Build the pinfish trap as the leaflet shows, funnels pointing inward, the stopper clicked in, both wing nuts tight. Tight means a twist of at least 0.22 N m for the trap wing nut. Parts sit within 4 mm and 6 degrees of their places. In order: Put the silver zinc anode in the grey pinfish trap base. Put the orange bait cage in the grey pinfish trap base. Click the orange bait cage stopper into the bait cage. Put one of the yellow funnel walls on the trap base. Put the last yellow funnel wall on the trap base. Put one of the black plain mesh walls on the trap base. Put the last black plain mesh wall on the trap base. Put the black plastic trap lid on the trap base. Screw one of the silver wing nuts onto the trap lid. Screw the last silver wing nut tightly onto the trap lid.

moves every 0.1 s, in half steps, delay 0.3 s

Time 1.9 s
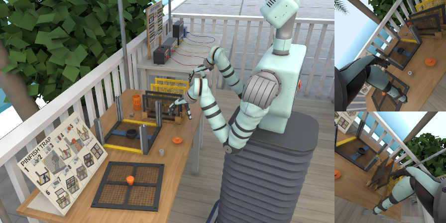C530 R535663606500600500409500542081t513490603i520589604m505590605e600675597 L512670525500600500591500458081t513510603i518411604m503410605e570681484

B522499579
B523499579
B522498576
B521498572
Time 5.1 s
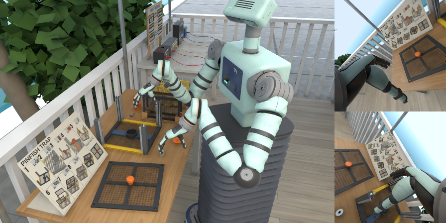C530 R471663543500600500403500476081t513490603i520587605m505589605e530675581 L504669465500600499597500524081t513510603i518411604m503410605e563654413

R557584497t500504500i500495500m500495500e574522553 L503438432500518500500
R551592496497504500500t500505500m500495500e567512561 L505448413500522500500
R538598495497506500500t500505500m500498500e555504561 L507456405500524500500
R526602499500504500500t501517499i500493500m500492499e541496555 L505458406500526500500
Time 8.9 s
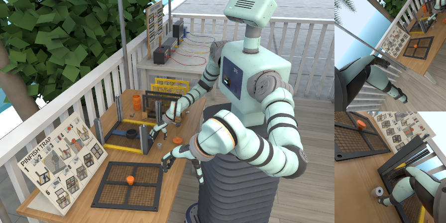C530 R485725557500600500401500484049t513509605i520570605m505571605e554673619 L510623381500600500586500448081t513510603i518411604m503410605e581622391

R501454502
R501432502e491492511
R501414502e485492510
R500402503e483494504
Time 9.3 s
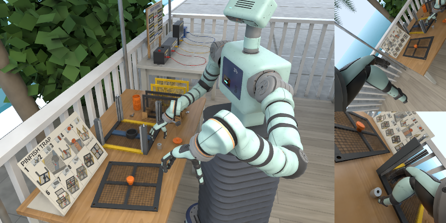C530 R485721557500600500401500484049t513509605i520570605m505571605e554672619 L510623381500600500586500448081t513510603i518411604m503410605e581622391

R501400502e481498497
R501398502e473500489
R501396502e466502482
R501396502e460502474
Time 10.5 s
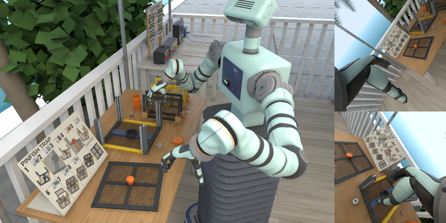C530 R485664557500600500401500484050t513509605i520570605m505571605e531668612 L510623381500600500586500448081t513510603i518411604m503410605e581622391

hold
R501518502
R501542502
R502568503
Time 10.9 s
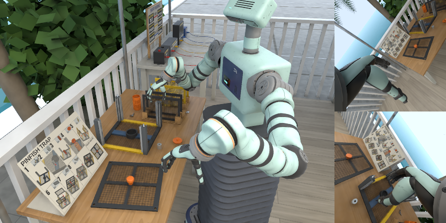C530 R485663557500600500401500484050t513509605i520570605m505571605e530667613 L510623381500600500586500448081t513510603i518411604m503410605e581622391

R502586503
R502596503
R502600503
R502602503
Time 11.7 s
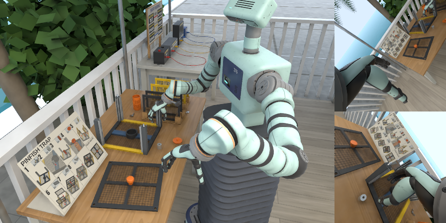C530 R485700557500600501401500484050t513508605i520570605m505571605e551672619 L510623381500600500586500448081t513510603i518411604m503410605e581622391

R502576503
R502554503
R502534503
R501518502
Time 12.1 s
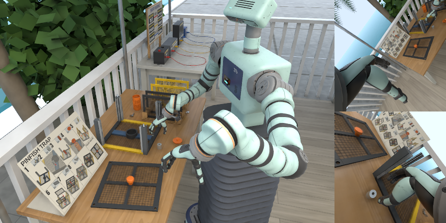C530 R485721557500600501401500484050t513508605i520570605m505571605e554672619 L510623381500600500586500448081t513510603i518411604m503410605e581622391

R501506502
R501500502
hold
R501498502
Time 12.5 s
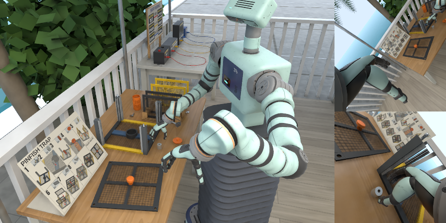C530 R485725557500600500401500484050t513508605i520570605m505571605e555673619 L510623381500600500586500448081t513510603i518411604m503410605e581622391

hold
R501500502t500503500i500497500m500497500
R502514499t500505500i500495500m500495500
R500528497i500495500m500495500
R502536499500498500500t500504500i500495500m500495500
R503538500t500504500i500495500m500495500
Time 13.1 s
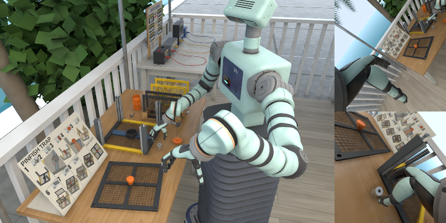C530 R485726557500600500401500484047t513510605i520569605m505569605e555673618 L510623381500600500586500448081t513510603i518411604m503410605e581622391

R501530502t500504500i500495500m500495500
R501518502t500504500i500495500m500495500
R502508503t500504500i500495500m500495500
R502504503t500505500i500495500m500495500
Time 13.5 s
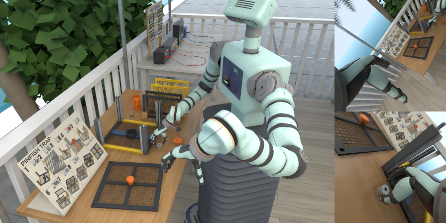C530 R485734556500600500401500483035t513515605i520562605m505563605e555674616 L510623381500600500586500448081t513510603i518411604m503410605e581622391

Rt499505500i500495500m500495500
Rt499505500i500495500m500495500
Rt500505500i500494500m500495500
Rt500504499i500498499m500499499
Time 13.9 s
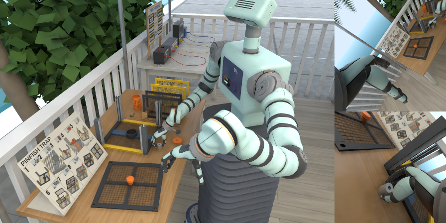C530 R485737556500600500401500483023t513521605i520555606m505556605e555675616 L510623381500600500586500448081t513510603i518411604m503410605e581622391

R501498502t501510497i499497498m500497498
Rt502515495i499495497m500495497
Ri499494498
Ri499492498m500493497
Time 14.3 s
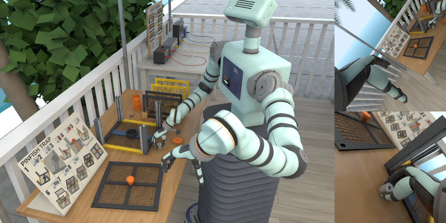C530 R485737556500600500401500483020t513521605i520554606m505555605e555675616 L510623381500600500586500448081t513510603i518411604m503410605e581622391

Rt501510498i499493499m500493498
Rt500508498i499495499m500494498
R501494502
R501476502t501510498
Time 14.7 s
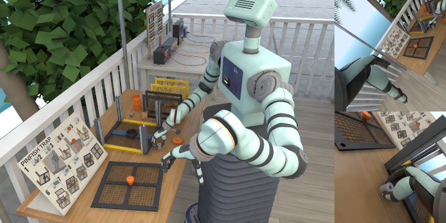C530 R485737556500600500401500483018t513523604i520554605m506555605e555675616 L510623381500600500586500448081t513510603i518411604m503410605e581622391

R501452502e496492515
R501426502e494488519
R500406503t502511497e494490516
R501396502t502513497i499494499m499494498e491492511
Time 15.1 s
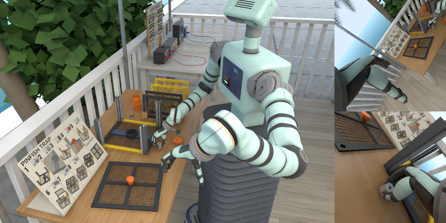C530 R485733556500600500401500483019t513522604i520553605m506554605e555674617 L510623381500600500586500448081t513510603i518411604m503410605e581622391

R501392502t502514496i499494498m499493498e487494506
R500390503e483496500
R500392503t501513496e477500492
R500394500e470502485
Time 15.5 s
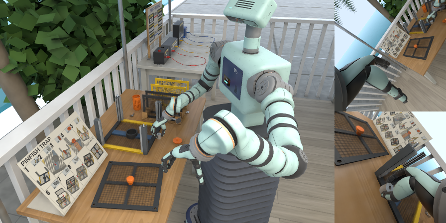C530 R485713556500600500401500483018t513523604i520553606m505555605e553672620 L510623381500600500586500448081t513510603i518411604m503410605e581622391

R498400501500502500500e463502479
R489422512500504500500
R480448527499510498500
R462484544499518498500
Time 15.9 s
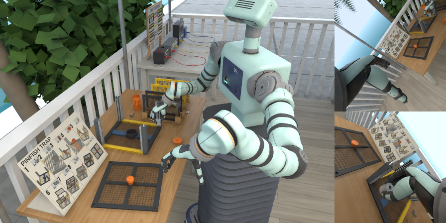C530 R485690556500600500401500483018t513523604i520553605m505554605e547672618 L510623381500600500586500448081t513510603i518411604m503410605e581622391

R450520557500524500500
R446548559501528502500
R448566558501530502500
R451574556501528502500
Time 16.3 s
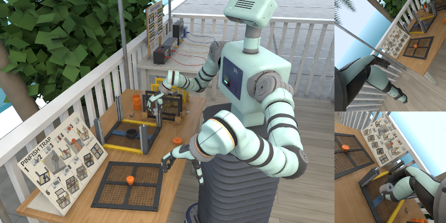C530 R479683563501600499400501493018t513523604i520553605m505554605e544670618 L510623381500600500586500448081t513510603i518411604m503410605e581622391

R455578554501526502500
R463586545501524502500
R472592534500518500500e501504494
R483590521501512502500e498502494
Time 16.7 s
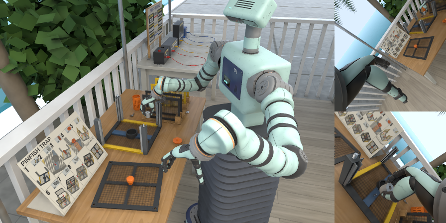C530 R467698575501600499401501514018t513523604i520553605m505554605e546670619 L510623381500600500586500448081t513510603i518411604m503410605e581622391

R492580513e501506492
R499558506e501506492
R501536502498500501500
R503518500
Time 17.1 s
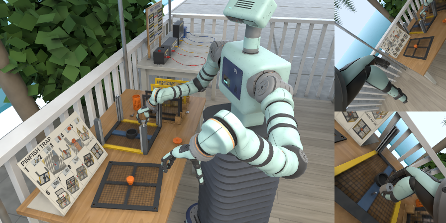C530 R462717581501600500403501526018t513523604i520553605m505554605e546671617 L510623381500600500586500448081t513510603i518411604m503410605e581622391

R503508500
hold
hold
hold
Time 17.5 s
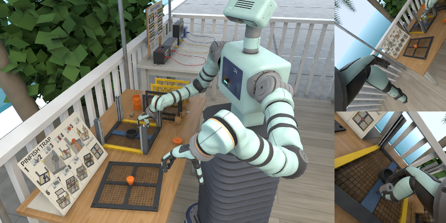C530 R461725582501600499404501526018t513523604i520553605m505554605e546672616 L510623381500600500586500448081t513510603i518411604m503410605e581622391

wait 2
R501500502503500500500
R500502500506500501500
R500504500506500501500
R500508500506500501500
R500510500504500502500t500513496m500493496
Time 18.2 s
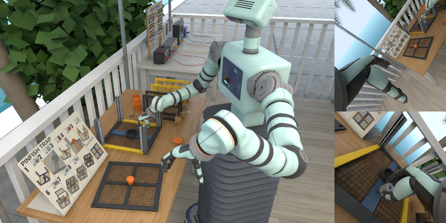C530 R461726582500600501404500526018t513523604i520553605m505554605e546672616 L510623381500600500586500448081t513510603i518411604m503410605e581622391

R501508502503500500500
R501508502
R501508502
R501508502
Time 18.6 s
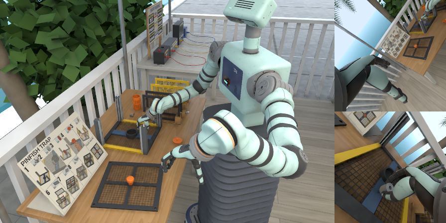C530 R461728581500600505403498526018t513523604i520553605m505554605e546673614 L510623381500600500586500448081t513510603i518411604m503410605e581622391

R501508502
R501508502
R502508503
R501508502
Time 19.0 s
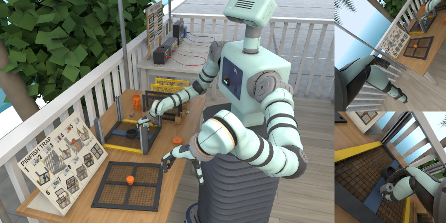C530 R461731581500600505403498526018t513523604i520553605m505554605e545673614 L510623381500600500586500448081t513510603i518411604m503410605e581622391

R501508502
R501506502
R501502502
hold
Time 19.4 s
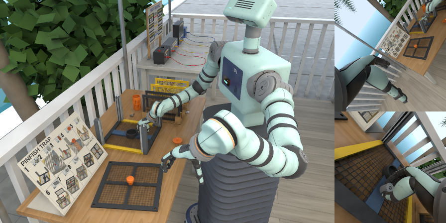C530 R461733581500600505403498526018t513523604i520553605m505554605e545674613 L510623381500600500586500448081t513510603i518411604m503410605e581622391

hold
Rt501508498i499496499m500496499
Rt500501500i500499500m500499500
R501496502t500499500i500501500m500501500
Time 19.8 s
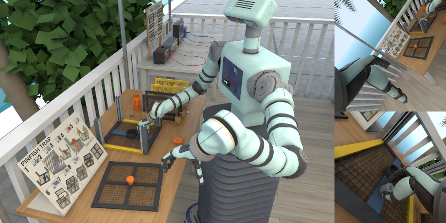C530 R461734581500600505403498526018t512523604i520553605m505554605e545674613 L510623381500600500586500448081t513510603i518411604m503410605e581622391

R501494502t500499500i500502500m500501500
Rt500498500i500502500m500502500
Rt500498500i500503500m500502500
R501494502t500493500i500508500m500507500
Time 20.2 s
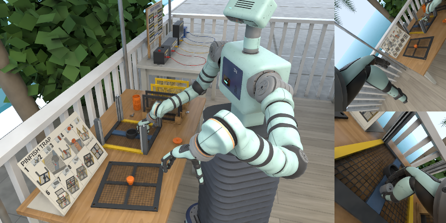C530 R461733581500600505403498526022t512521604i520554605m505556605e545674613 L510623381500600500586500448081t513510603i518411604m503410605e581622391

R501490502t500488500i500514500m500513500
R502474503t500484500i500517500m500517500
R502450503t500483500i500518500m500518500
R501424504t501483500i500515500m500517500e500490517
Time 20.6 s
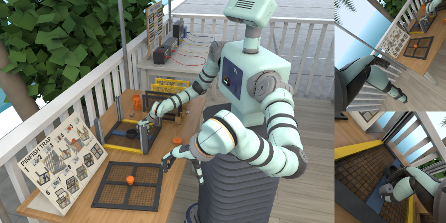C530 R461732581500600505404498526036t512514605i520563605m505563605e545674613 L510623381500600500586500448081t513510603i518411604m503410605e581622391

R500404510500502500500e497488519
R496398525500504500500i500506500e495488521
R492402545500506500500e493484525
R488418570500510500500
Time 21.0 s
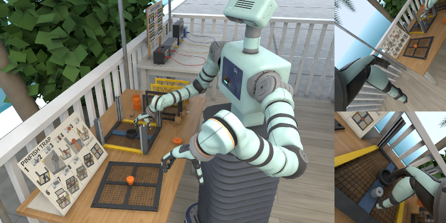C530 R461717582499600505404498527077t513494605i520583605m505585606e546672616 L510623381500600500586500448081t513510603i518411604m503410605e581622391

R483434587499512498500
R480446597497514500500
R479450600498514501500
R479452600498514501500
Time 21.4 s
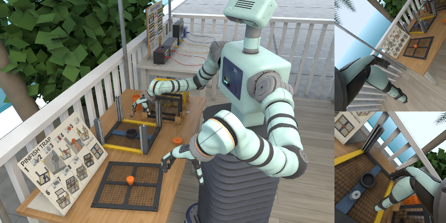C530 R457698599500600504406499534081t513493604i520586605m505586605e545667623 L510623381500600500586500448081t513510603i518411604m503410605e581622391

R481456601500514500500e492462537
R480464604500514500500e491462536
R478474605498514501500e491466529
R478484608498514501500
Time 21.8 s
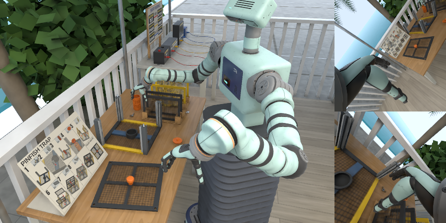C530 R453689618500600503410499543081t513493604i520586605m505586605e544660631 L510623381500600500586500448081t513510603i518411604m503410605e581622391

R478492608500514500500
R480502607500516500500
R479510603500516503500
R482534593500514503500
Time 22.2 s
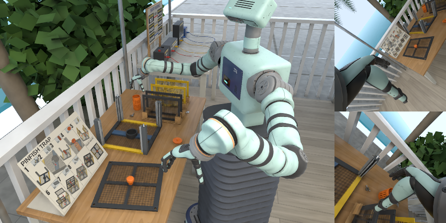C530 R448686641501600501415500552081t513493604i520586605m505586605e541653637 L510623381500600500586500448081t513510603i518411604m503410605e581622391

R484558582501512502500
R487572565501512502500
R491572550501510502500
R495558528
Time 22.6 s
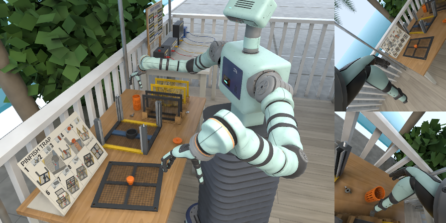C530 R443695664500600499421501562081t513493604i520586605m505586605e536650636 L510623382500600500586500448081t513510603i518411604m503410605e581622391

R500540510
R501522502
R502510499
R502504499
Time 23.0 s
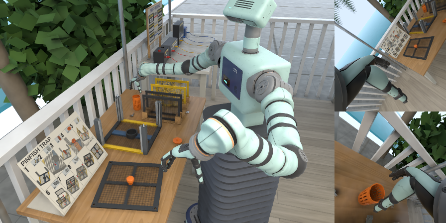C530 R442706670500600499424500564081t513493604i520586605m505586605e530650632 L510623382500600500586500448081t513510603i518411604m503410605e581622391

hold
hold
hold
hold
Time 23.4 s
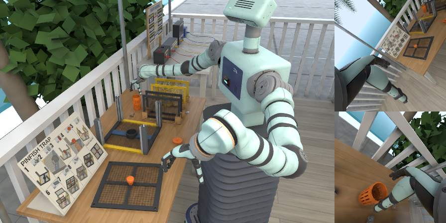C530 R442708670500600500423500564081t513493604i520586605m505586605e529651632 L510623382500600500586500448081t513510603i518411604m503410605e582622391

hold
R503496498
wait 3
R503512498500502500500t500506500i500497500m500495500
R503528498
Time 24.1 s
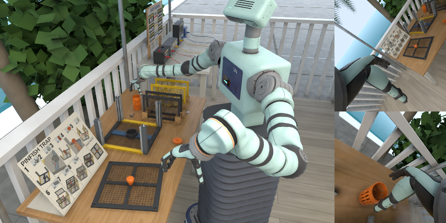C530 R442708669500600500423500564081t513493604i520586605m505586605e530651632 L510623382500600500586500448081t513510603i518411604m503410605e581622391

R503536498t499505500i500497500m500495500
R502538499t499505500i500496500m500495500
R502528499t500505500i500496500m500495500
R502516499t500505500i500496500m500495500
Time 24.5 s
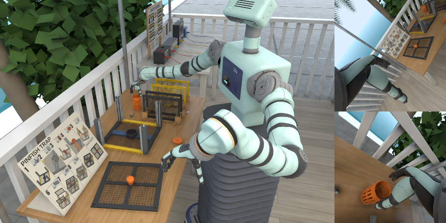C530 R443714669500600500424500565071t513499604i520582606m505581605e528652630 L510623382500600500586500448081t513510603i518411604m503410605e581622391

R502508499t500505500i500497500m500495500
R503504500t500505500i500497500m500495500
Rt500505500i500497500m500495500
Rt500504500i500497500m500495500
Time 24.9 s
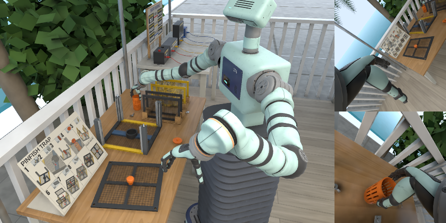C530 R442719669500600500424500565059t513504604i520577606m505575605e526652628 L510623382500600500586500448081t513510603i518411604m503410605e582622391

Rt500499500i500497500m501500500
Rt500499500i500497500m500501500
Ri500496500
hold
Ri500500499
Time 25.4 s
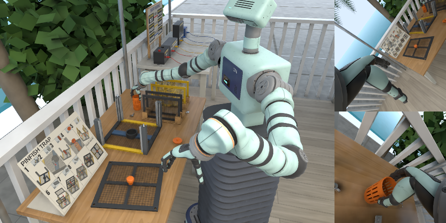C530 R442719669500600500424500565054t513506604i520573606m506573605e526652627 L510623382500600500586500448081t513510603i518411604m503410605e582622391

Rt500508500i500498500m500496500
Rt501516499i499494500m500492499
Rt501522497i499490500m500490498
Rt501520497m500490498
Rt501521497i499488499m500488498
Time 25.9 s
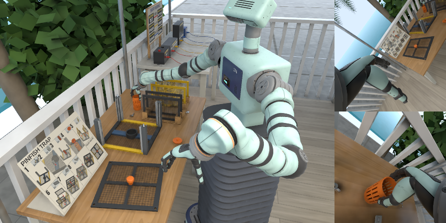C530 R442719669500600500424500565050t513509605i520571605m505571605e526652627 L510623382500600500586500448081t513510603i518411604m503410605e582622391

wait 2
R502476499
R502452496
R502428489500496500500
R503410481500490500500
R503402466500484500500
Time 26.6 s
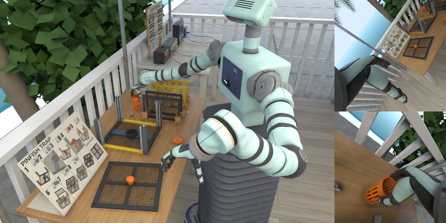C530 R442716668500600500424500565049t513509605i520570606m505571605e528652629 L510623382500600500586500448081t513510603i518411604m503410605e582622391

R502404454499480498500
R501406448499478498500
R501406446499478498500e509476523
R500408444497478500500e503472522
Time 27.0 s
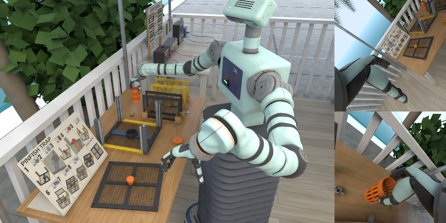C530 R443697663500600501419499558049t513509605i520570606m505571605e535650636 L510623382500600500586500448081t513510603i518411604m503410605e582622391

R500408444498476501500
R501420438500476500500
R503440427499476498500
R502476416497476500500
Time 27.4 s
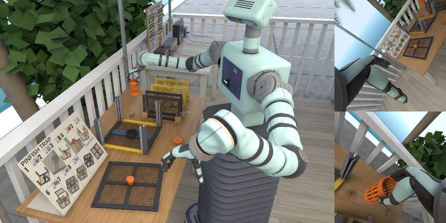C530 R442678651500600501410499544049t513509605i520570606m505571605e537645640 L510623382500600500586500448081t513510603i518411604m503410605e581622391

R500508405497476500500
R501536407497476500500
R501552414499476498500
R502560416500478500500
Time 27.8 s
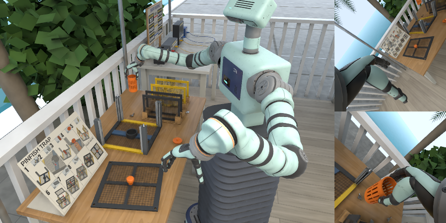C530 R442669634500600501404500527049t513509605i520570606m505571605e535645639 L510623382500600500586500448081t513510603i518411604m503410605e581622391

R502560416498478501500
R502560416497476500500
R500560417497476500500
R502560418498478501500
